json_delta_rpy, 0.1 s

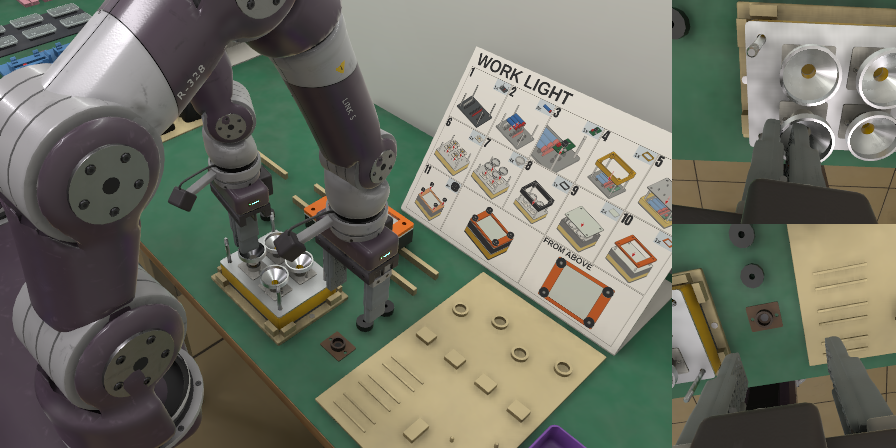R 363 -161 932, 1 1 -100, 1 -100 -1, 60. L 338 53 888, 1 0 -100, -13 -99 0, 8. Base. Camera -6 -555 1543, 48 56 -67, 76 -65 0

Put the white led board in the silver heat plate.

{"left": {"position": {"x": 0.0, "y": 0.0, "z": -2.0}, "grip": 0.07}}
